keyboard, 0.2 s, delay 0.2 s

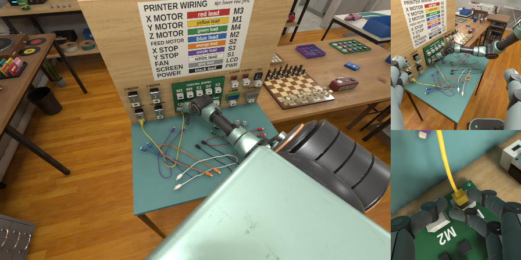R -59 658 651, -38 73 57, -89 -46 0, 14, tips 0 -20 145, 12 23 147, -12 -2 139. L -352 191 113, 70 29 65, 68 0 -73, 126, tips 0 75 145, 12 -74 147, -12 -74 147. Base. Camera 746, 0 78 62, 100 0 0

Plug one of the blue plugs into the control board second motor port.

R> d2 r10 s16 x1
